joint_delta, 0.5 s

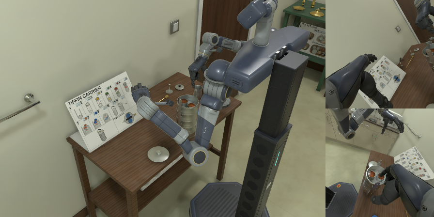R joints 37 66 -72 114 90 -79 1, 323 -3 311, -28 6 -96, 25 97 -1, 45, tips 15 6 124, 14 88 126, 6 43 74, -10 41 66, -22 39 60. L joints 96 37 -39 110 95 -95 -43, 374 363 356, 41 -29 -87, -71 50 -50, 96, tips 15 28 114, 21 -121 115, 4 -122 116, -13 -122 112, -28 -118 91. Torso joints 664. Base. Camera -492 1180 1255, 53 -58 -62, -74 -67 0

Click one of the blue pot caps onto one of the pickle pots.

R703479440657326495547501t500500500i500500500m500500500r500500500l500500499 L499501500499500501501500t500500500m500500500r500500500l501500500 B500500500
